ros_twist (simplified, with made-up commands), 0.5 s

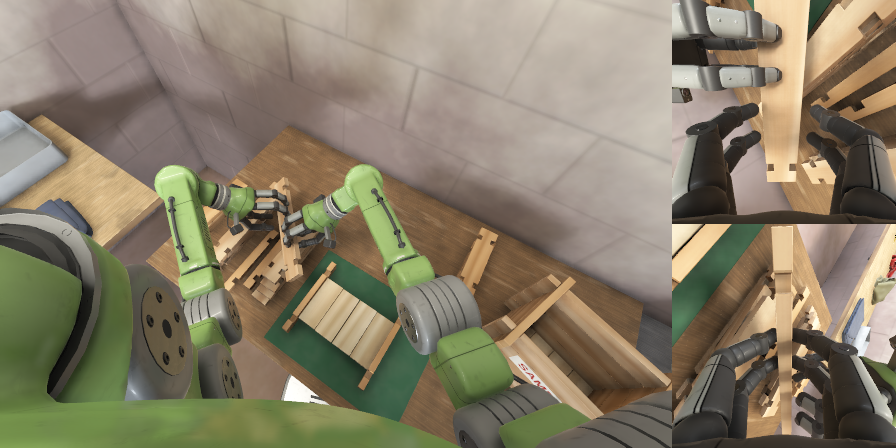R 426 206 127, -29 63 -72, -30 65 70, 8, tips 18 -11 145, 18 13 145, -18 13 146, -18 -11 146. L 480 265 134, 28 -65 -71, -28 65 -71, 56, tips 18 36 146, 18 -36 146, -18 -36 146, -18 36 146. Base. Head 13 60. Camera 99 17 838, 48 11 -87, 22 -97 0

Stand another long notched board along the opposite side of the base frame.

right_twist: {linear: {x: -0.100, y: -0.175, z: -0.012}, angular: {x: -0.49, y: -0.32, z: 0.56}}
right_gripper: {position: 0.000}
right_thumb: {thumb_x: 0.000, thumb_y: 0.000, thumb_z: 0.000}
right_index: {index_x: 0.000, index_y: 0.000, index_z: 0.000}
right_middle: {middle_x: 0.000, middle_y: 0.000, middle_z: 0.000}
right_ring: {ring_x: 0.000, ring_y: 0.000, ring_z: 0.000}
left_twist: {linear: {x: 0.024, y: 0.083, z: 0.005}, angular: {x: 0.52, y: 0.14, z: -0.50}}
left_gripper: {position: 0.061}
left_thumb: {thumb_x: 0.000, thumb_y: 0.000, thumb_z: 0.000}
left_index: {index_x: 0.000, index_y: 0.000, index_z: 0.000}
left_middle: {middle_x: 0.000, middle_y: 0.000, middle_z: 0.000}
left_ring: {ring_x: 0.000, ring_y: 0.000, ring_z: 0.000}
cmd_vel: {linear: {x: 0.000, y: 0.000}, angular: {z: 0.000}}
head: {pan: 0.00, tilt: 0.00}
